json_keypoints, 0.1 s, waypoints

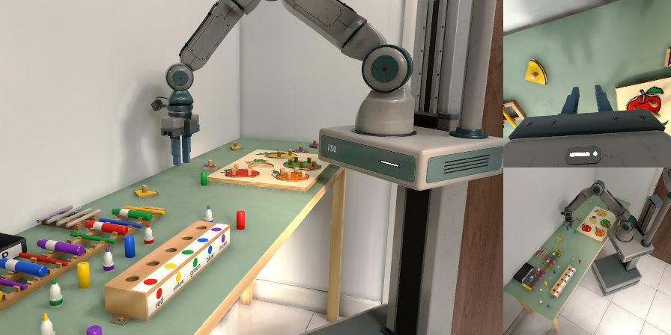R 484 -324 74, 0 0 -100, -87 -49 0, 30. Base. Camera 982 878 369, -50 -83 -24, -86 51 1
{"arm": {"points": [484.0, -324.7, 194.4, 505.8, -312.2, 74.4, 462.3, -336.7, 74.4]}, "base": [0.0, 0.0, 0.000]}

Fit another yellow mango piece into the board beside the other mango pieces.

{"arm": {"points": [595.8, -292.3, 184.1, 618.5, -281.0, 64.2, 574.2, -304.2, 64.0]}}
